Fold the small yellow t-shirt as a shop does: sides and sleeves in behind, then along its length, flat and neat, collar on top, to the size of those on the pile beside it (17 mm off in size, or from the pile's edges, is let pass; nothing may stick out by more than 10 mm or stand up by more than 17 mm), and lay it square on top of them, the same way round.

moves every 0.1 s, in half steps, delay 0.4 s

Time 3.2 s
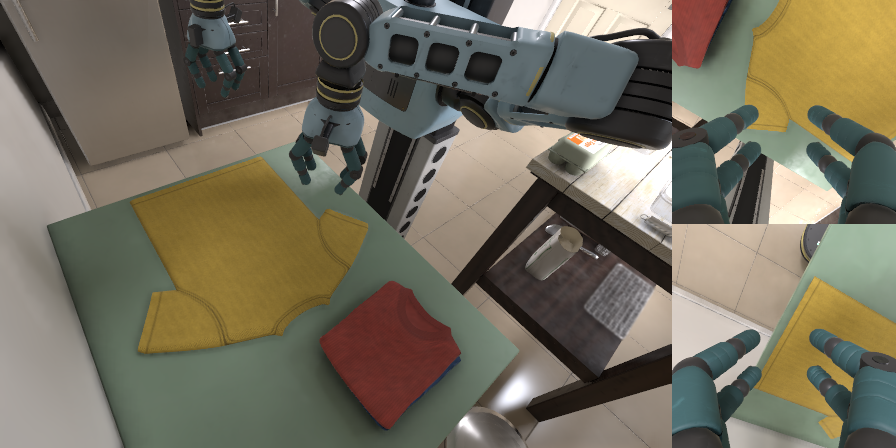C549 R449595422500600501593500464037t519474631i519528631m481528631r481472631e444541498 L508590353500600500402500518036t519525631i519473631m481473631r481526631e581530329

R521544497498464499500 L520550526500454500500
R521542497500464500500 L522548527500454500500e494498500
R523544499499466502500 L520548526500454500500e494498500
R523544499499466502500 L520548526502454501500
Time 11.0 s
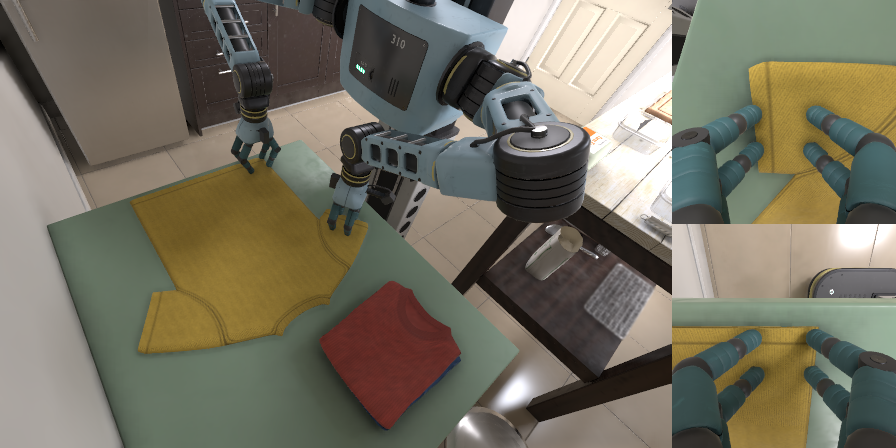C549 R467643420500600499578501563033t519475631i519524631m481524631r481475631e438557484 L525643376500600500466500406032t519524631i519475631m481476631r481525631e566552323

R495504496t500504500i500496500m500495500r500504500 L500504494t500495500i500504500m500505500r500495500
R495502496t500504500i500496500m500495500r500504500 L500504494t500495500i500504500m500505500r500495500
R495504496t500504500i500496500m500495500r500504500 L500504494t500495500i500504500r500495500
R494504498i500496500m500495500r500504500 L500504494t500495500i500504500m500505500r500495500
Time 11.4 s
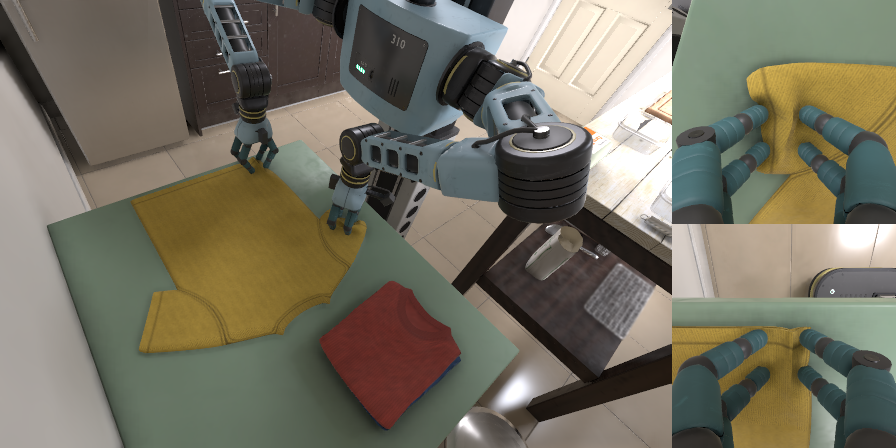C549 R466643419500600499578500563022t519481631i519519631m481518631r481481631e438557483 L524643375500600499466500406021t519518631i519481631m481482631r481519631e567552323

R494504498t500503500i500496500m500495500r500504500 L500504494t500495500i500504500m500504500r500495500
R495502496t500503501i500496500m500495500 L498504493t500495500i500504500m500504500r500496500
R497504497t500503501i500496501m500495500r500498501 Lt500495500i500499500m500505500r500496500
Rt500503501i500496501m500495500 L500504497t500495500r500496500
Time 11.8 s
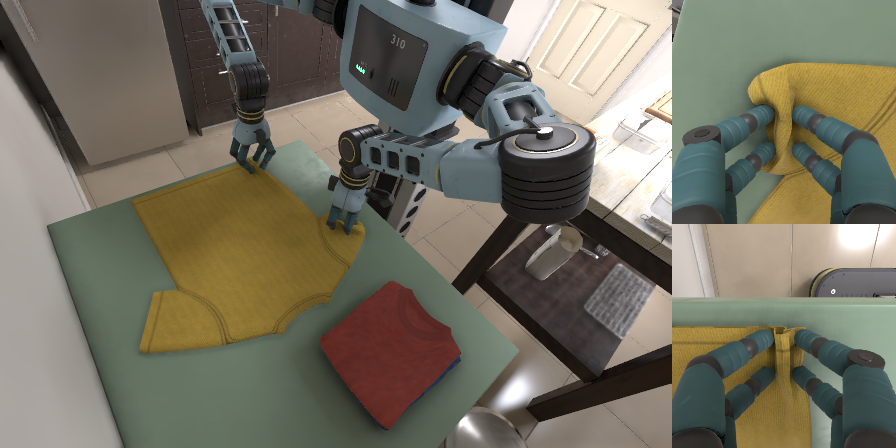C549 R465643418500600499578500563013t519486630i519515631m481513631r481486630e438557483 L524643374500600500466500406011t519512631i519485631m481486631r481513631e568552323

Rt500504500i500495500m500494499 Lt500495500m500505500r500496500
R499504502t500505500i500494499m500494499 Lt500495500m500505500r500496500
Rt500506500i500493500m500494500 Lt500495500m500506499r500495500
R499504502500500500500t500501500m500494500 Lm500502499r500494500
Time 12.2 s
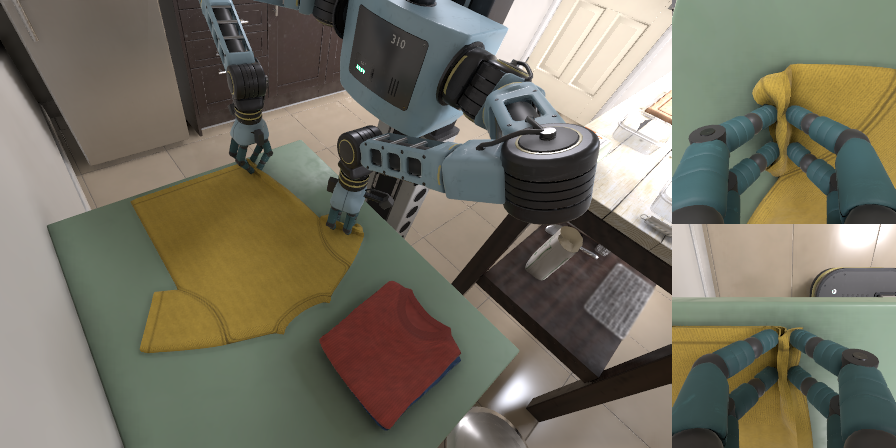C549 R465643417500600499578500563007t519489631i519512631m481510631r481486631e438557483 L523643373500600500466500406004t519507631i519487631m481490631r481509631e568552323

Rt500502499i500497499m500495499r500502499 Lt500493497i500510497m500513495r500489495
Rt500513494i500481490m500482490r500519492 Lt500484490i500526488m500527484r500475485
Rt500523487i500469479m500471479r500532482 L502504501t500477483i500537477m500539472r500464473
Rt500528483i500462471m500465471r500538475 L502504501t500476483i500538476m500540471r500463472
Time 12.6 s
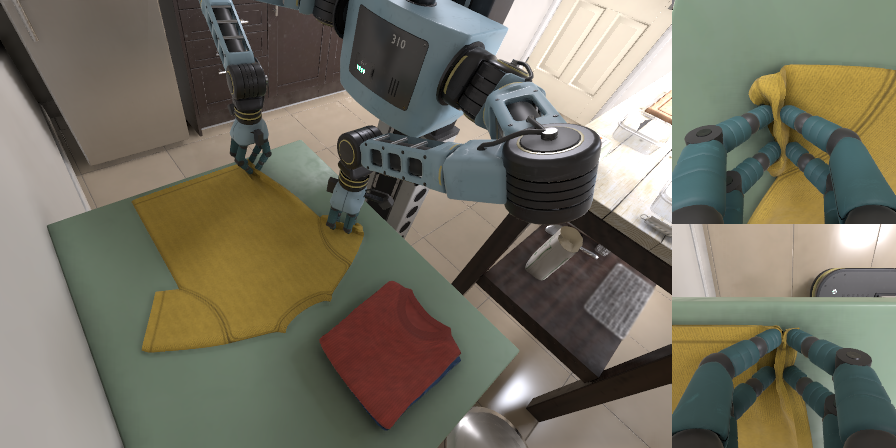C549 R464642417500600500578500563001t519491632i519509633m481505632r481484631e438557483 L523643373500600500466500406002t518503632i519484631m481491632r481508632e569552323

Rm500466472r500537476 Li500537476
hold
hold
R502502501501500498500 L502498501501504498500
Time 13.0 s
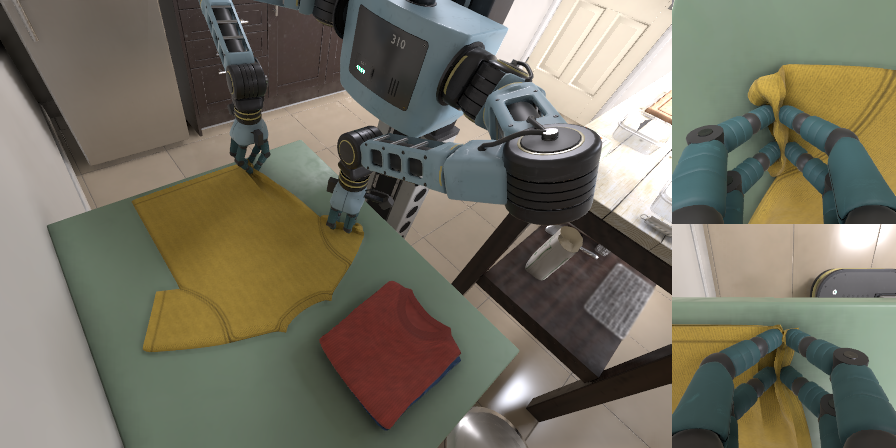C549 R464643417500600500578500563000t519492631i519508632m481503631r481487631e438557482 L523643373500600500466500406000t518502631i519486631m481491632r481507632e569552323

R500498500504502495500 L500490500504508498500e513506498
R500496500507502492500 L498480499505510497500e520508496
R500492500505500491500 L498472499507512498500e524508497
R500490500505500491500 L498470496505514497500e522500496
R498488499505500491500 L494468495508514497500
R496488499507500492500 L491466492507514495500
R496488499508500491500 L489466491508516497500
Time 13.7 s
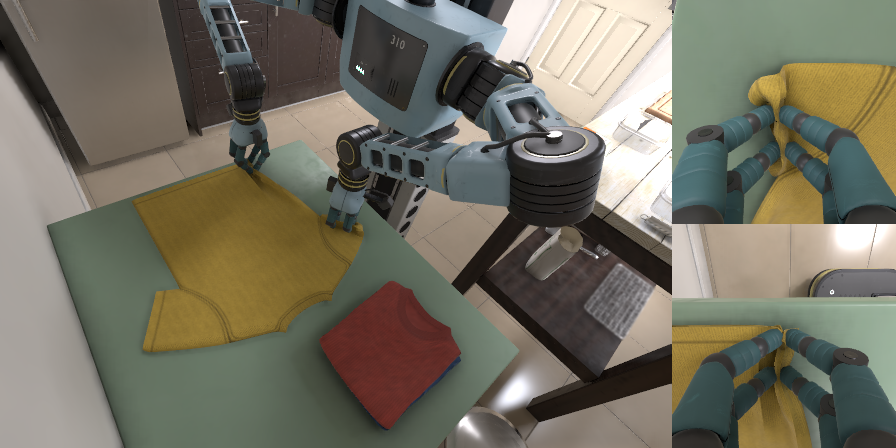C549 R464642417502600502578497562000t519492631i519508632m481503631r481487631e438557482 L523641372501600502462502408000t519502631i519486631m481491632r481507632e572553322

R494488498508500491500 L485464490508516497500
R495488496508500491500 L485464487510516495500
R494488495508500491500 L479464484508518494500
R494488495509500489500 L478466483508518494500
